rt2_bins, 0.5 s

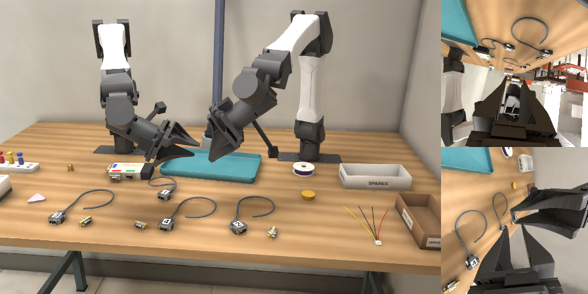R 373 -11 154, -4 88 -48, 1 48 88, 27. L 367 38 136, 4 -79 -61, 100 7 -3, 30. Camera 1212 151 519, -91 -10 -39, -11 99 -1

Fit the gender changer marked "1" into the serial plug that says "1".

0 128 129 130 130 126 130 164 130 126 130 127 126 128 170
